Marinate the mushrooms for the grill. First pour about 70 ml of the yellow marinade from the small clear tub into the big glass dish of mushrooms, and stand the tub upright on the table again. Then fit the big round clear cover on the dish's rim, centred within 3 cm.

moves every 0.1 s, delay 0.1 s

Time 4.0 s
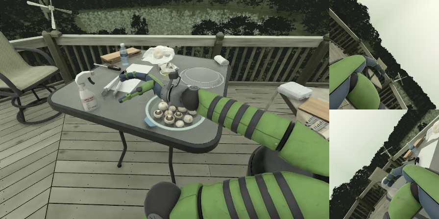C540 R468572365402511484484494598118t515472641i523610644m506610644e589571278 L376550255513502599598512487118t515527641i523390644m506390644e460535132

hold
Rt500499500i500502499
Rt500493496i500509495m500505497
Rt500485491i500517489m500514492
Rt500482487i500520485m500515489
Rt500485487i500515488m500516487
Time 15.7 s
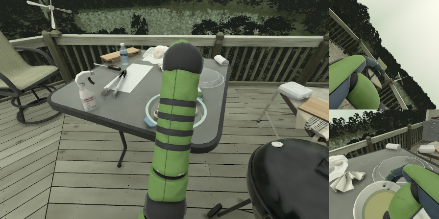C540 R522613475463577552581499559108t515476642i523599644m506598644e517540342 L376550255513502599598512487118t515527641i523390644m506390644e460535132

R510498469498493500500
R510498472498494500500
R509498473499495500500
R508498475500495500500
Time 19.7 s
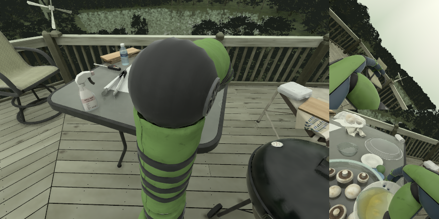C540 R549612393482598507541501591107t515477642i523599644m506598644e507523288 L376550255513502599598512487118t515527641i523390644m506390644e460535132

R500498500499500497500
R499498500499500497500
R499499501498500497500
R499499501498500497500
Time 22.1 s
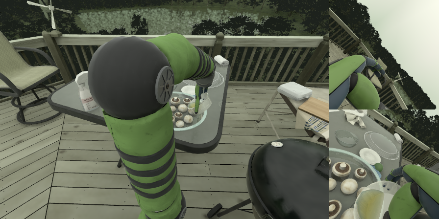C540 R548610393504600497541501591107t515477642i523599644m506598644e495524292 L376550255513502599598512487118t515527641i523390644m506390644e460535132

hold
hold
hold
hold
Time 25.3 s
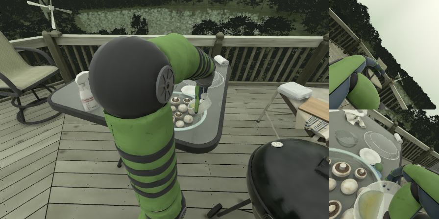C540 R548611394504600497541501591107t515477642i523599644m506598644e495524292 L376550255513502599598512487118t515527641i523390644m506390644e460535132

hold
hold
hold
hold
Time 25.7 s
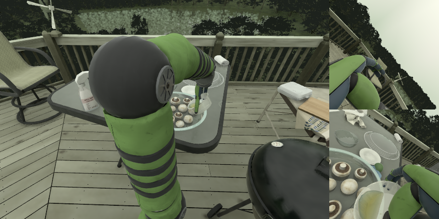C540 R548611394504600497541501591107t515477642i523599644m506598644e495524292 L376550255513502599598512487118t515527641i523390644m506390644e460535132

hold
hold
R501500499501500503500
R502500499503500506500
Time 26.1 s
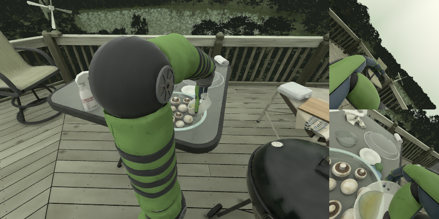C540 R548611394504600497541501591107t515477642i523599644m506598644e495524292 L376550255513502599598512487118t515527641i523390644m506390644e460535132

R504500498505500510500e518499494
R505500498507500513500e524499492
R506500498507500516500e530499491
R506500499508499518500e534500491
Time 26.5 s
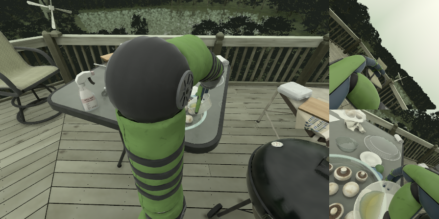C540 R548611393491600504541501591107t515477642i523599644m506598644e500524290 L376550255513502599598512487118t515527641i523390644m506390644e460535132

R505499506508500519500
R502497515509500519500
R498496528509502519500
R494496538509503518500
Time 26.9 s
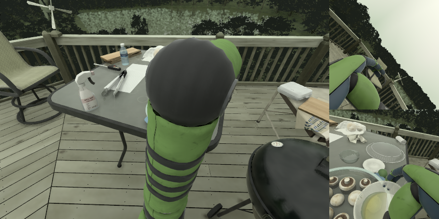C540 R548610397468594514541501591107t515477642i523599644m506598644e512524288 L376550255513502599598512487118t515527641i523390644m506390644e460535132

R488498548507506513500
R484500554505509508500
R480501557504511505500
R479501558504512503500
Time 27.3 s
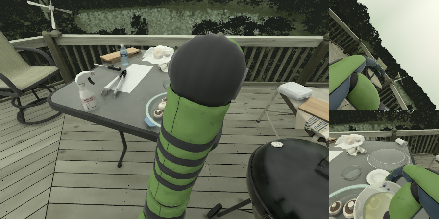C540 R543609415456587524548500588107t515477642i523599644m506598644e520525298 L376550255513502599598512487118t515527641i523390644m506390644e460535132

R479501558503512502500
R480501558503512502500
R479501558503512503500
R480501557503512502500
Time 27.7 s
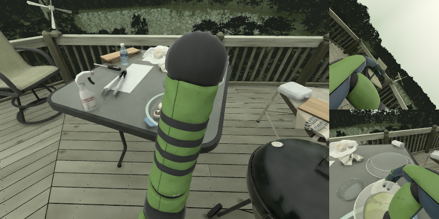C540 R536610437457584533560500580107t515477642i523599644m506598644e519527312 L376550255513502599598512487118t515527641i523390644m506390644e460535132

R482500550503510502500
R485500541503509502500
R487500535503508502500
R488500533502507501500
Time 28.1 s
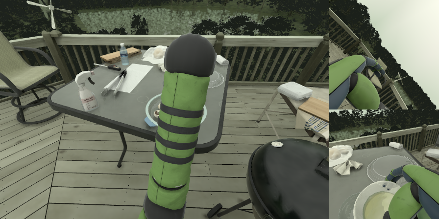C540 R530610454459582540569499572107t515477642i523599644m506598644e518531325 L376550255513502599598512487118t515527641i523390644m506390644e460535132

R488500533502507501500
R489500533502507501500
R488499534503507502500
R486500541503509502500
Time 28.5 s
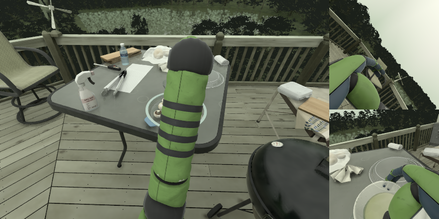C540 R526611467462581545575499566107t515477642i523599644m506598644e520535333 L376550255513502599598512487118t515527641i523390644m506390644e460535132

R483500550503511502500
R480501556503512502500
R479501558503512502500
R479501558503512502500
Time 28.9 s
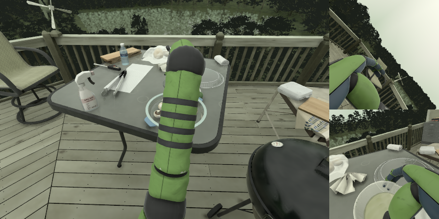C540 R520611486466579552583499556107t515477642i523599644m506598644e519543347 L376550255513502599598512487118t515527641i523390644m506390644e460535132

R480502556503512502500
R482508549503511502500
R486516540503509502500
R491526525
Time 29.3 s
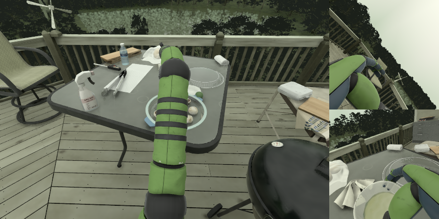C540 R513614505471576558590500544107t515477642i523599644m506598644e514558364 L376550255513502599598512487118t515527641i523390644m506390644e460535132

R496533512
R499532503501501500500
R500527500
R501520499
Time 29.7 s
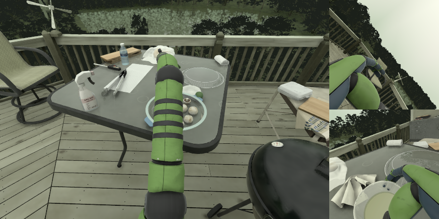C540 R512625511473575560591500541107t515477642i523599644m506598644e510567371 L376550254513502599598512487118t515527641i523390644m506390644e460535132

R501514498
R500507498
R500502498
hold
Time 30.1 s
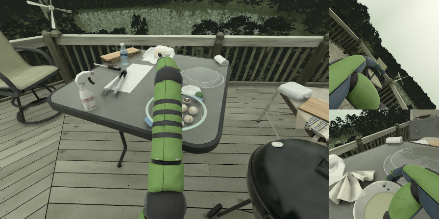C540 R512630511473575560591500541107t515477642i523599644m506598644e509568372 L376550255513502599598512487118t515527641i523390644m506390644e460535132

hold
hold
Rt500513504i499488500m500493499
Rt500503501i500497500m500498500
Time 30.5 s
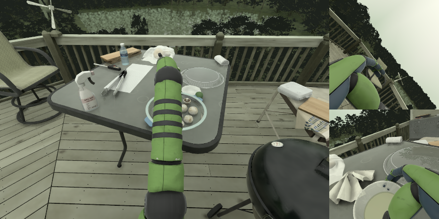C540 R512630511473575560591501541107t516477642i523599644m506598644e509568372 L376550255513502599598512487118t515527641i523390644m506390644e460535132

Rt500499500i500501500m500501500
Rt500499499i500501500m500501500
Rt500500499i500501500m500501500
Ri500501500m500501500
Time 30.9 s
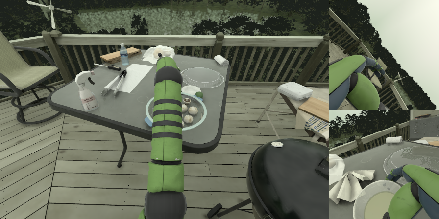C540 R512630511473575560591500541113t516473641i523602644m506601644e509568372 L376550255513502599598512487118t515527641i523390644m506390644e460535132

Rt499494498i500506500m500509500
R500498499t499484491i500518495m500518495
Rt499479486i500521491m500520491
Rt500482486i500519488m500519488
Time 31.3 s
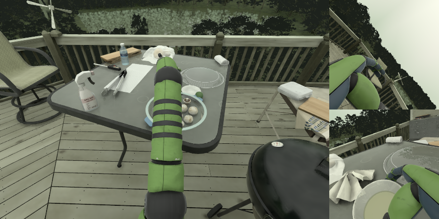C540 R512630511473575560591500541118t516467638i523615641m506615641e509568372 L376550255513502599598512487118t515527641i523390644m506390644e460535132

Ri500511492m500512492
Ri501506499m499498504
Ri502511494m498500502
Ri502511494m498502501
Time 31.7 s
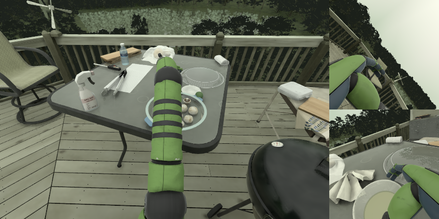C540 R512630511473575560591500541118t516454629i524631632m506626636e509568372 L376550255513502599598512487118t515527641i523390644m506390644e460535132

Ri501511494m499507499
Ri500507496
Ri500506497m500504500
Ri500505497m500504500
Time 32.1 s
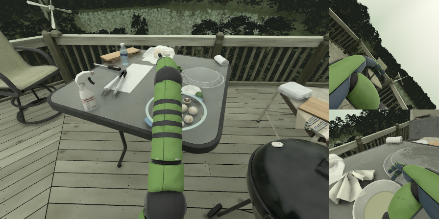C540 R512630511473575560591500541118t515451625i525644624m504633635e509568372 L376550255513502599598512487118t515527641i523390644m506390644e460535132

Ri501504498m500504500
Ri501504498m500504500
Ri500504498m500504500
Ri500504498m500504500
